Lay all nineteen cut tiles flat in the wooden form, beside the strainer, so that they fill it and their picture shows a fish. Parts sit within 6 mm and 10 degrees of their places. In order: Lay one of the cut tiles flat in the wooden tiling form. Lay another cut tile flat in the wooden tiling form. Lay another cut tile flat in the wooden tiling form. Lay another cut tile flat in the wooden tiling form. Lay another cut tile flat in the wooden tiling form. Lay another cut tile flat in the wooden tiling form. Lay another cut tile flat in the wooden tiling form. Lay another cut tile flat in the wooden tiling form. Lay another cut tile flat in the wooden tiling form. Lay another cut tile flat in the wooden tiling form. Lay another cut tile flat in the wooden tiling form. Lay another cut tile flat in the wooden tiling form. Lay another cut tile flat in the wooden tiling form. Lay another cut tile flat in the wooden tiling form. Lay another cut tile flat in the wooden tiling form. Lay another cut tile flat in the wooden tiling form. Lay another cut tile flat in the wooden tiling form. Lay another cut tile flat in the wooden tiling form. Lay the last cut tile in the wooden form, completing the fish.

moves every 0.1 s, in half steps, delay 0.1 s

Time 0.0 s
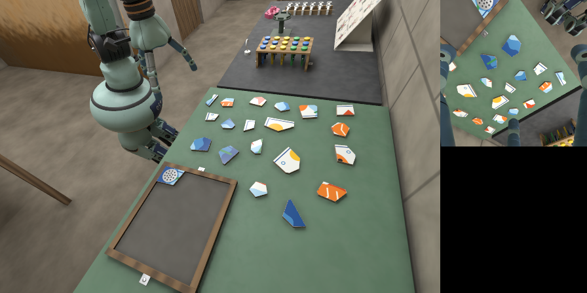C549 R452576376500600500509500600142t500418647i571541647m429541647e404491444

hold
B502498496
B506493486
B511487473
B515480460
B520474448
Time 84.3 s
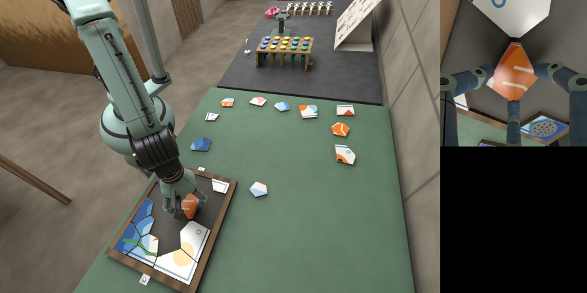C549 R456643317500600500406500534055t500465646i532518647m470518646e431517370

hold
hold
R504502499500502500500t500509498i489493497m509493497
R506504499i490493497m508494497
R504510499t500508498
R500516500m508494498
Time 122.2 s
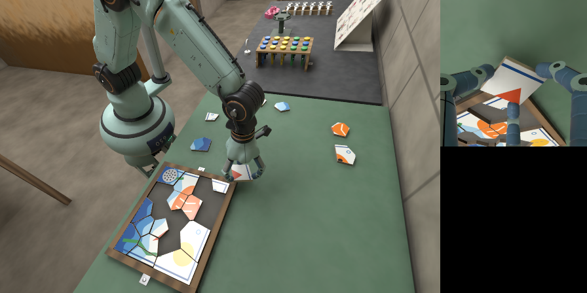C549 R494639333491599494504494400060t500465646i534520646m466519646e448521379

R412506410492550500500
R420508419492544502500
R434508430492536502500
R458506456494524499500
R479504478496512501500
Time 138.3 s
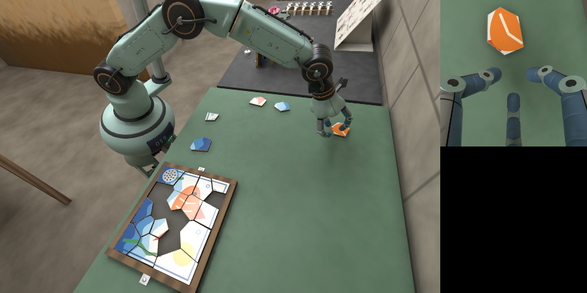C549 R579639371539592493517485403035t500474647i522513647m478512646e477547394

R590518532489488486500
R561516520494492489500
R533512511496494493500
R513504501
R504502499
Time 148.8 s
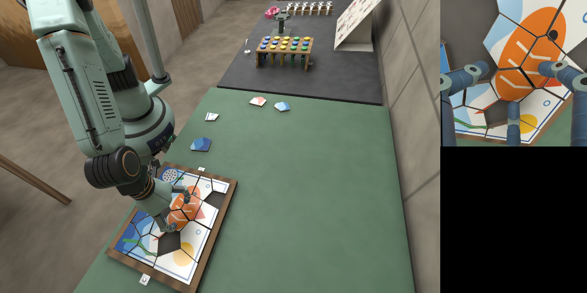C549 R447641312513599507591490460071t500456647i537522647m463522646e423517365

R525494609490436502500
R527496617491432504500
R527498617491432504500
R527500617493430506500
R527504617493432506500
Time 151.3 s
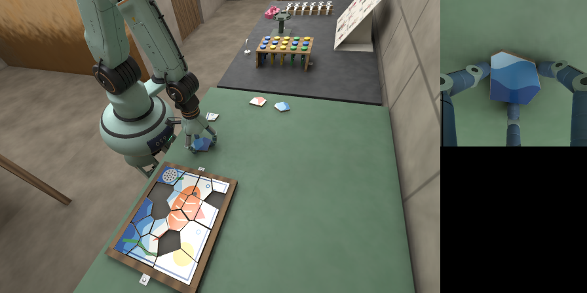C549 R461650378500600500557500582066t500460647i536521647m464520647e433506395

Rt500501500
Rt500502499i497498499m502498499
Rt500506498i493496498m507495498
Rt500510497i489493497m512493497
Rt500510498i488493497m512493498
R500498500m511494498
R500488500500502500500
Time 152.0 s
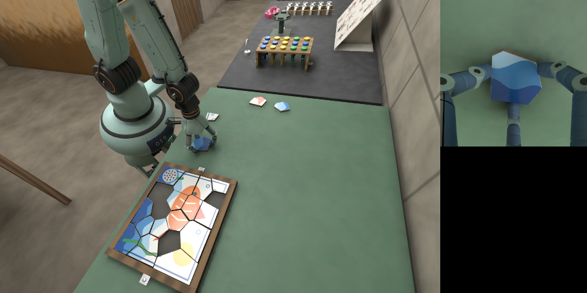C549 R461650378500600500557500582062t500463646i535520646m466519646e433507395

R500476498500504500500i488492497
R494468491500514500500
R488466484502530500500
R482468471504554499500
R475472458504574501500
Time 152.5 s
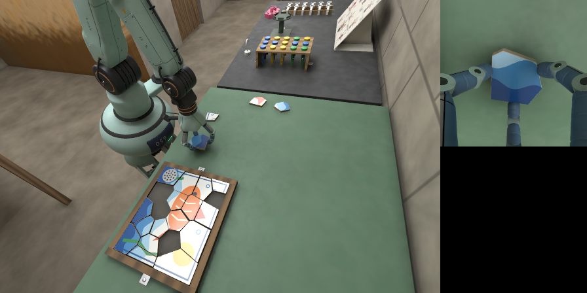C549 R460644377500600501567499574061t500463647i535520646m467520646e427503397

R471482451504588501500
R469490451504590501500
R467496450505592503500
R469498449505592505500
R469500449505592505500
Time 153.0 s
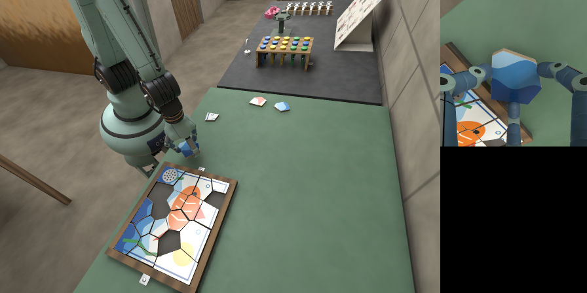C549 R452639364502600505600498503061t500463647i535520646m467520646e422502396

R469500449505592505500
R469500449506592507500
R467500450506592509500
R467500452506592509500
R469500451506592509500
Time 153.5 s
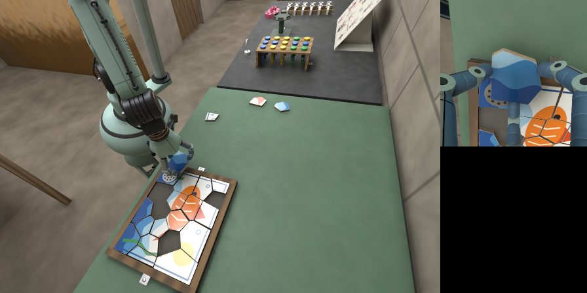C549 R443639351502600510566506425061t500463647i535520646m467520646e422504388

R469502451506592509500
R469502449506592511500
R469504449506592511500
R469506451506590511500
R473508457506580511500
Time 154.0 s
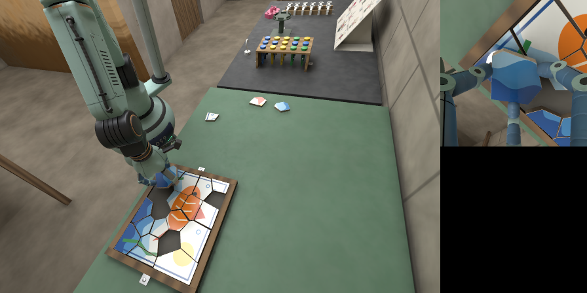C549 R435640337503599514482514403061t500463647i535520646m467520646e420508379

R476508464504566511500
R485506477502544508500i489491498m511495498
R492504489501522504500
R497502496500508502500
R500500498
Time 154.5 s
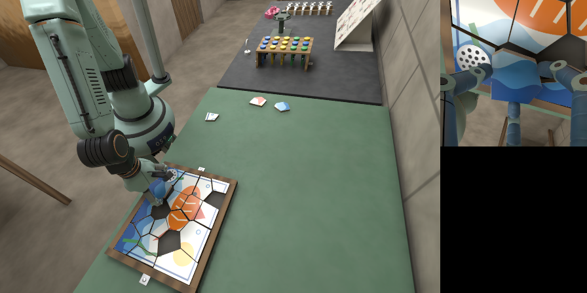C549 R429642329503599516435515425061t500463647i535520647m467520646e419511372

hold
Ri487493497
hold
R500502502500502500500t500508498i489494497m508495498
R503504504500504500500
R503510504500504500500t500507498i490494497m507495498
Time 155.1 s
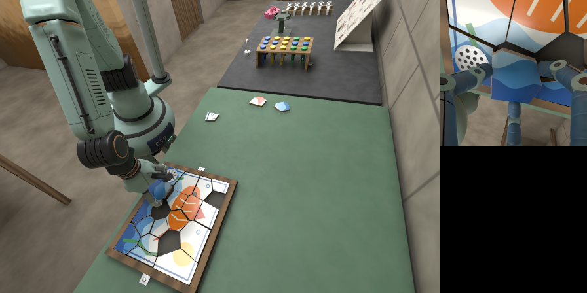C549 R429642329503599516434514426061t500463647i535520647m467520646e419512371

R500514502
R500512500i491494498
R500508500m507496498
R500504500
hold
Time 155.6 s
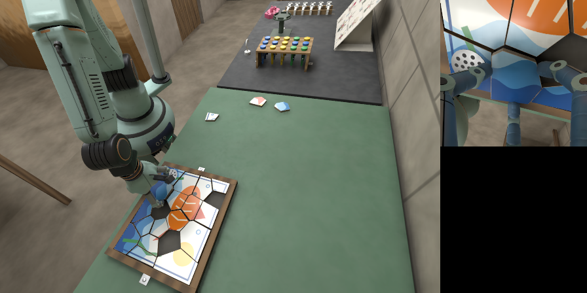C549 R430645329504599516433514428062t500463646i535520647m467520646e420513370

hold
R500500500t500503499i495497499m504498499
R500502500t500499500i499500500m500500501
Rt500498500i502501500m498501500
R500500500t500496500i504502500m496502500
R500494500
R500488500i501501500m497502500
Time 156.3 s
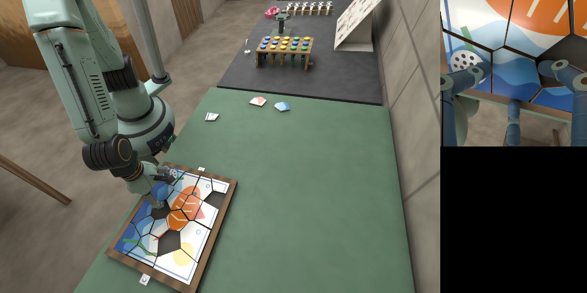C549 R430645329503599516433514428067t500460646i538521647m465521646e420513370

R503484505t500498500
R511482514500498498500t500502500i496498500m502499500
R532482534498492498500t500504500i495498500m504497500
R553484556496486499500t500502500i497498500m502498500
R571490577495480497500t500503499i496498499m504497499
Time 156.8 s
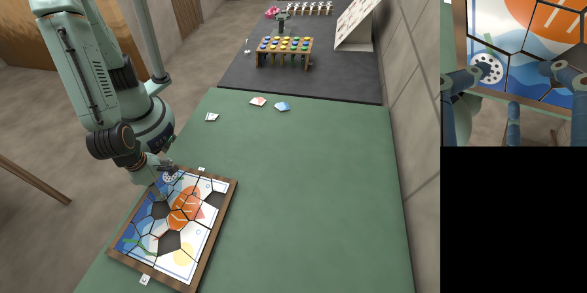C549 R434640334504599515436514425065t500460646i535520647m465520646e420510375

R582494591497478496500t500499500i499500500m500500501
R588496598497478496500i501500500m499501500
R588498600495478497500
R590500600495476497500i501500500
R590500600497476496500
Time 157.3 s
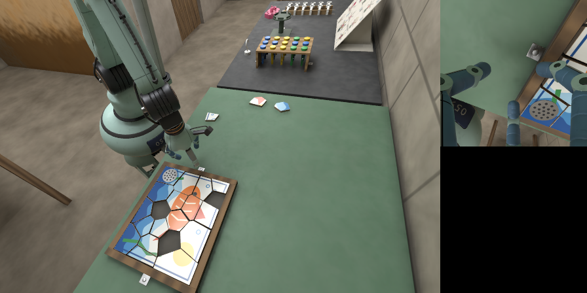C549 R457639360502599510453510412064t500460646i535520647m465520646e425505390

R588500598497476496500
R588500600497476496500
R590500600498478498500
R590498600498478498500
R590500600497476496500
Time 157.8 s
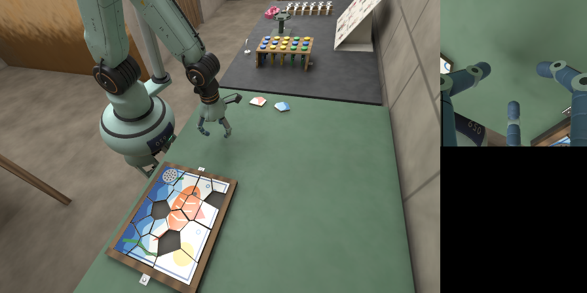C549 R481639386501600506474506404065t500460646i535520646m465520646e433505399

R591500602497476496500
R590502600498476498500
R590504600498476500500
R588510598498478500500
R588514596498478498500
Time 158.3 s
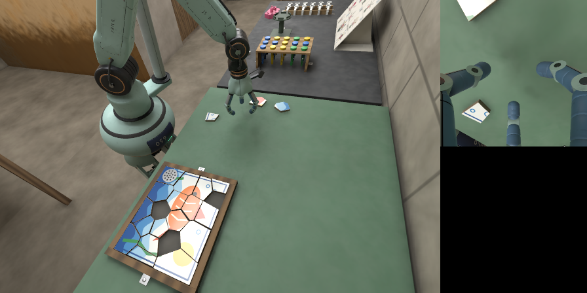C549 R506640413500600502496502400065t500460646i535520646m465520646e446511407

R580518588498478498500
R567520574498482498500
R545516548498488498500
R523512524
hold
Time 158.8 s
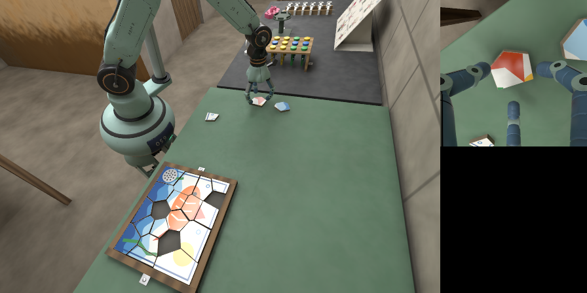C549 R523644432500600499512499401065t500460646i535520646m465520646e461521418

R502502502
hold
R500500500
hold
R498506500502498500500
R498516500502498502500
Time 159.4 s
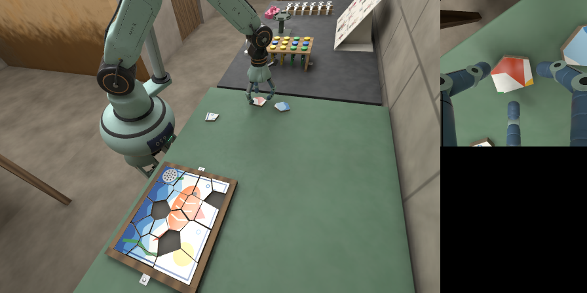C549 R523644433501600500512500401065t500460646i535520646m465520646e462522418

R498522500
R500524500
R500520500
R500514500t500505500i496498500m504498500
hold
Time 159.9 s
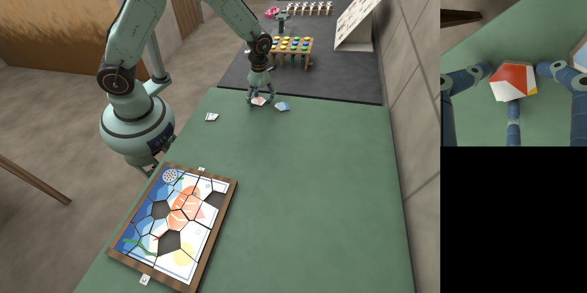C549 R523650433500600500513501401065t500460646i535520646m465520646e464524419

Ri496498500
Rt500505500i496498500m504498500
Ri496498500
Rt500499500i499500500m504498500
Rt500501500m500500501
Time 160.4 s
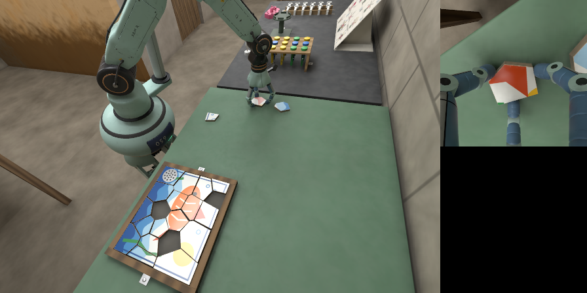C549 R523650433500600500513500401056t500465647i531518647m468519646e465525419

Rt500504499i495497499m504497499
Rt500509498i491495498m508495498
Rt500510497i488493496m511493496
R500500500m511493497
R500490500
R497478496500498500500
R490470482500496500500m510494497
R479468459500494500500
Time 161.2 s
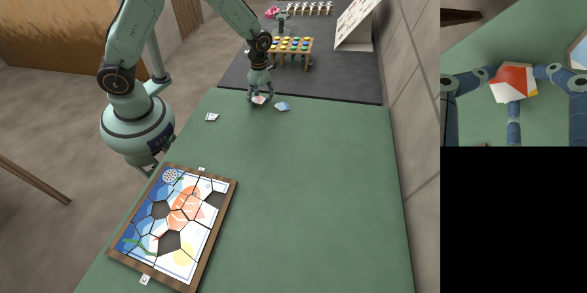C549 R523647432500600500514500401052t500467646i530518646m469518646e463523418

R463470430500488500500
R447474405500484500500
R441482392500482500500
R437490386498482500500
R437496384498482500500
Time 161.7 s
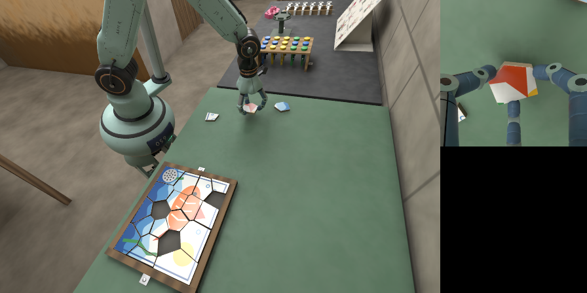C549 R510641409501600501527501404052t500467646i530518646m469518646e452514409

R437498384498482502500
R437500382498480502500
R436500381498480500500
R436500381498480500500
R434502381498480502500
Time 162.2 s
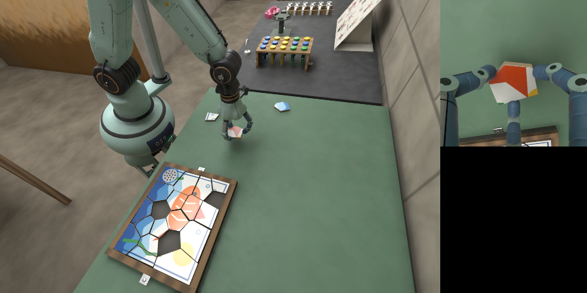C549 R492640377501600501544501410052t500467646i530518646m469518646e442510397

R437500384498482502500
R437500382498482500500
R436500381496480501500
R436502381496480501500
R437502382498482502500
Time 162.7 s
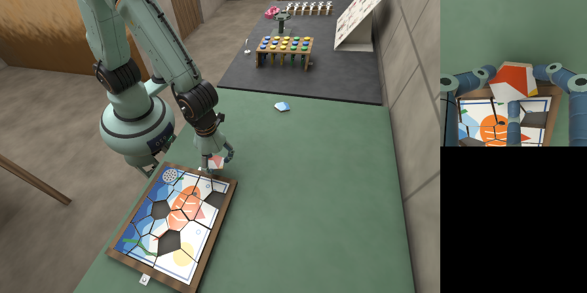C549 R475640345501600501560500420052t500467646i530518646m469518646e436511386

R436502381498482502500
R434502379498480500500
R436502381498480500500
R437506382498480502500
R439510386498482502500
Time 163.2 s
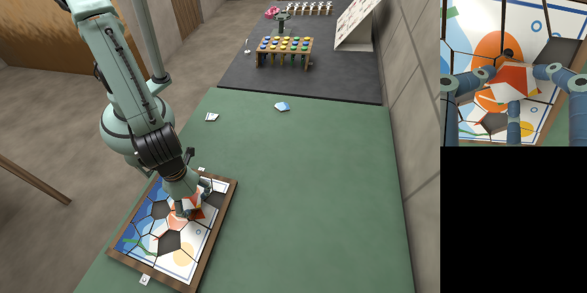C549 R457641313500600501573501432052t500467646i530518646m469518646e431516371

R444512397498484500500
R451512412498486500500
R469510441498490500500
R486506470
R496502489
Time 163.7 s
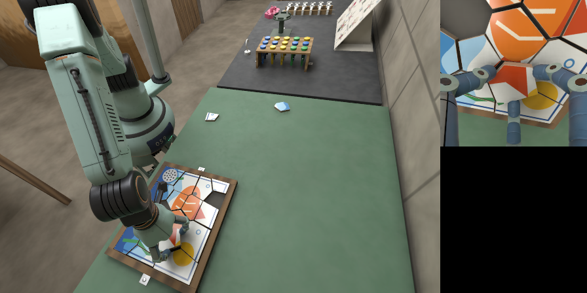C549 R445643291500600501581501442052t500467646i530518646m469518646e427526356

R497502496498500500500
hold
hold
R500500502498502500500
R499500504500504500500t500508498i491494498m509495498
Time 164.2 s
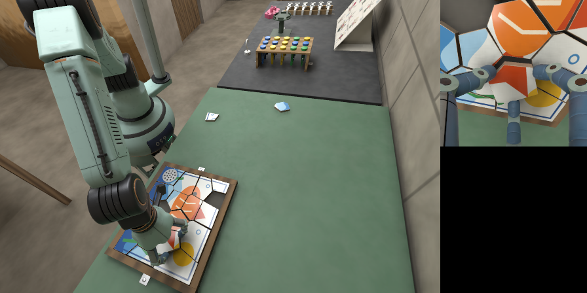C549 R444644290500600500581500442052t500467646i530518646m469518646e426527355

R499500504t500507498i492494498m508495498
R498500502
Ri492495498
hold
Rt500506498
hold
R500502500t500505499i494496499m506496499
Rt500502500i498499500m502499500
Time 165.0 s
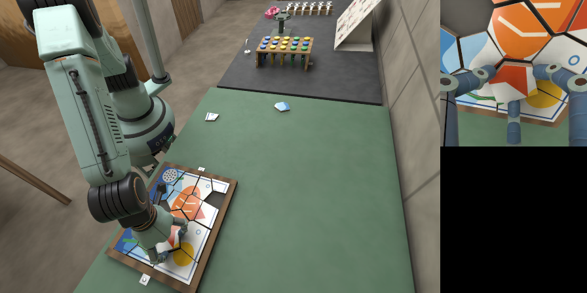C549 R444644291500600501580500440053t500467646i530518646m469518646e426526356

R500502500t500499500i501501500m499501500
R500502500t500497500i503502500m497502500
R500500500t500497500
R500494500
R503490504500498500500t500497500m500499500
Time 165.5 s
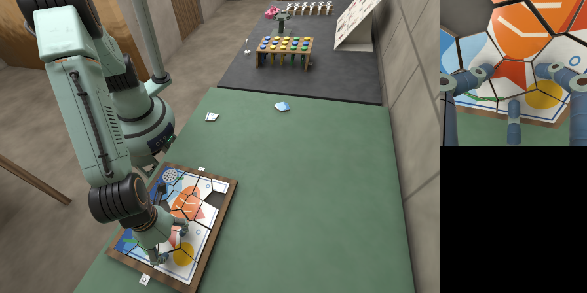C549 R444644291500600501580500440059t500464647i533519647m467520646e426526355

R514488518500494500500m500499500
R528488535500490500500
R550486561500482500500
R569490586500474500500
R578492600500470500500
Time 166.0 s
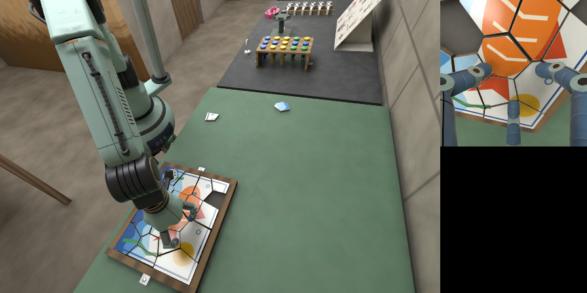C549 R452641301500600500586500450061t500461647i533520647m466519646e428522361

R581496604500468500500
R583498605500466500500
R583500605502466500500
R583500605502468500500
R583500605502468500500
